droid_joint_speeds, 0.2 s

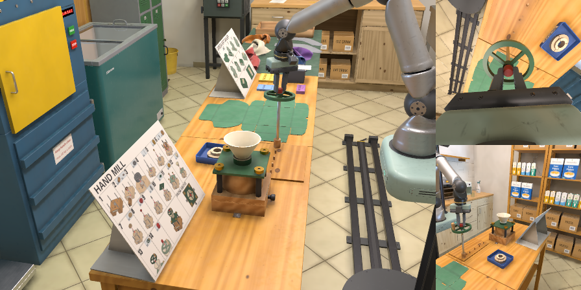R joints 26 19 12 103 -8 55 -133, 519 -148 257, 6 -7 -100, 84 54 1, 21. Torso joints 575. Base. Camera 382 1473 851, 20 -87 -46, -98 -22 -2

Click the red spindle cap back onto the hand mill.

[0.00, -0.08, 0.03, -0.18, 0.03, 0.30, -0.06, 0.90, 0.001, 0.000, 0.000, 0.00]
